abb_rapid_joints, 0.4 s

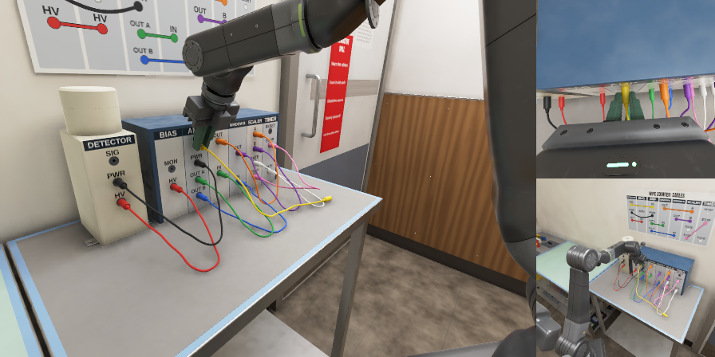R joints 44 36 66 -6 49 11, 488 -520 183, 31 -40 -87, -79 -61 0, 12. Torso joints 394. Base. Camera 449 134 345, -18 -92 -36, -98 18 3
MoveAbsJ [43.5,35.9,65.6,-5.7,48.7,11.2], vmax, fine, tool0;
g_MoveTo 12.4;
Set_torso [393.7];
Set_base [0.0,0.0,0.0];

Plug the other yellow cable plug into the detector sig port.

MoveAbsJ [43.5,35.9,65.7,-5.7,49.1,11.3], vmax, fine, tool0;
g_MoveTo 28.3;
Set_base [-0.2,0.3,0.0];
